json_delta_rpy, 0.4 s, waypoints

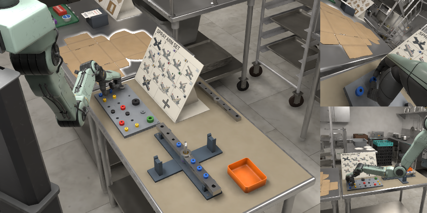R 685 245 22, 8 0 -100, 100 -5 8, 4, tips 22 39 128, 24 72 129, 8 53 85, -13 48 75. Base. Camera -636 -864 1265, 66 42 -62, 50 -86 -4

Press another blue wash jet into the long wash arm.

{"arm": {"position": {"x": -22.3, "y": -53.1, "z": 35.7}, "rotation": {"roll": 0.2, "pitch": -0.2, "yaw": 0.0}, "grip": 0.00, "thumb": {"thumb_x": 1.9, "thumb_y": 14.0, "thumb_z": -5.8}, "index": {"index_x": 3.0, "index_y": -13.1, "index_z": -5.8}, "middle": {"middle_x": 0.0, "middle_y": 0.0, "middle_z": -5.5}, "ring": {"ring_x": 0.0, "ring_y": 1.0, "ring_z": -4.0}}}
